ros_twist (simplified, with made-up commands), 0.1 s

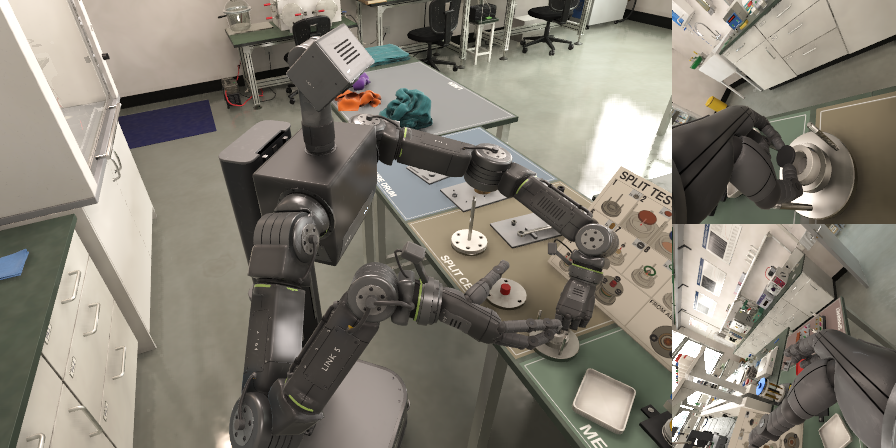R 476 -273 409, 69 73 5, 71 -65 -27, 81, tips 13 -10 103, 18 89 104, 3 90 105, -11 90 102, -24 88 86. L 582 13 61, 0 0 -100, 21 98 0, 10, tips 15 -24 90, 15 -54 91, 5 -38 53, -8 -36 48, -18 -35 43. Base. Camera 434 -729 852, -36 72 -60, 92 39 -8

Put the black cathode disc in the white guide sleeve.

right_twist: {linear: {x: 0.000, y: 0.000, z: 0.000}, angular: {x: 0.00, y: 0.00, z: 0.00}}
right_gripper: {position: 0.081}
right_thumb: {thumb_x: 0.000, thumb_y: 0.000, thumb_z: 0.000}
right_index: {index_x: 0.000, index_y: 0.000, index_z: 0.000}
right_middle: {middle_x: 0.000, middle_y: 0.000, middle_z: 0.000}
right_ring: {ring_x: 0.000, ring_y: 0.000, ring_z: 0.000}
right_little: {little_x: 0.000, little_y: 0.000, little_z: 0.000}
left_twist: {linear: {x: -0.004, y: 0.001, z: -0.007}, angular: {x: 0.00, y: 0.00, z: 0.00}}
left_gripper: {position: 0.000}
left_thumb: {thumb_x: 0.000, thumb_y: 0.000, thumb_z: 0.000}
left_index: {index_x: 0.000, index_y: 0.000, index_z: 0.000}
left_middle: {middle_x: 0.000, middle_y: 0.000, middle_z: 0.000}
left_ring: {ring_x: 0.000, ring_y: 0.000, ring_z: 0.000}
left_little: {little_x: 0.000, little_y: 0.000, little_z: 0.000}
cmd_vel: {linear: {x: 0.000, y: 0.000}, angular: {z: 0.00}}
